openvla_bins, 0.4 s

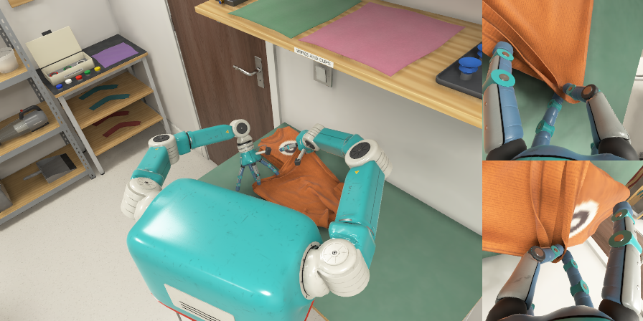R 234 -64 1480, -8 6 100, -28 -96 4, 0, tips 0 -8 124, 82 0 119, 0 5 127, -82 0 119. L 63 80 1462, 33 93 16, 22 9 -97, 0, tips 0 9 124, 82 0 119, 0 -4 126, -82 0 119. Base. Camera 1895, -14 -72 -68

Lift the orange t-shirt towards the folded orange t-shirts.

128 128 128 128 128 128 71 128 118 129 131 128 126 128 141 129 125 128 126 128 128 128 128 128 128 75 128 137 130 133 128 124 128 116 129 122 128 123 128 128 128
